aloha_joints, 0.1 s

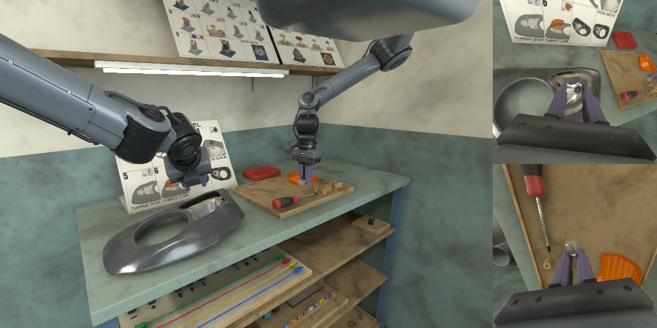R joints 56 55 -95 96 -58 -23 -152, 385 -329 906, 1 -2 -100, 99 13 1, 14. L joints 52 55 -120 126 28 -45 -108, 360 119 1002, 62 -38 -69, -36 -91 19, 31. Torso joints 620. Base. Camera -224 364 1217, 79 -55 -26, -58 -82 -2
[0.915, 0.959, -2.090, 2.191, 0.490, -0.779, -1.893, 0.33, 0.985, 0.965, -1.666, 1.675, -1.014, -0.404, -2.652, 0.15, 0.620, 0.000, 0.000, 0.000]

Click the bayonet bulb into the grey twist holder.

[1.068, 0.886, -2.073, 2.163, 0.148, -0.664, -1.770, 0.38, 1.008, 1.004, -1.628, 1.774, -1.037, -0.371, -2.593, 0.10, 0.620, 0.000, 0.000, 0.000]
